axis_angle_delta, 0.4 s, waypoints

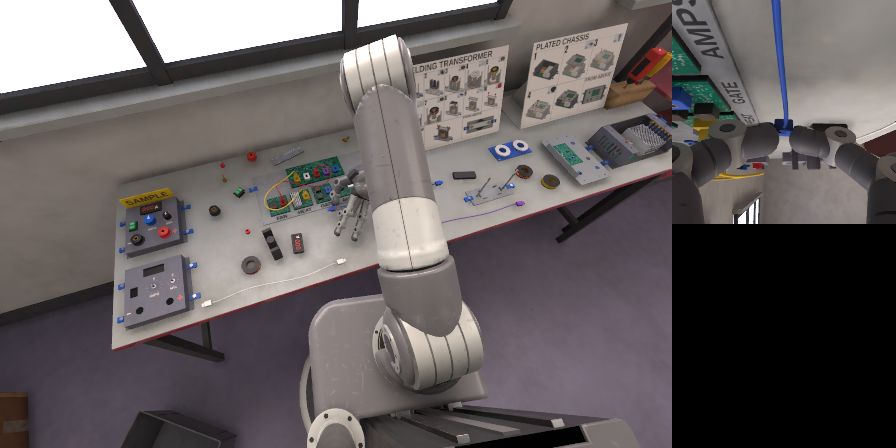R 526 80 46, -16 68 -71, -98 -17 6, 7, tips 0 -16 159, 30 118 162, 0 14 160, -30 103 173. Base. Camera 6 148 852, 49 -7 -87, -13 -99 0

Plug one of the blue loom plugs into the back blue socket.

position: -0.1 -0.2 5.4; rotation: -0.14 0.67 -0.73 17.6; gripper: 0.0; thumb: 0.0 1.6 -1.1; index: 0.0 -1.3 0.9; middle: 0.0 -2.4 -1.6; ring: 0.0 -0.5 0.3
base: 0.0 0.0 0.0
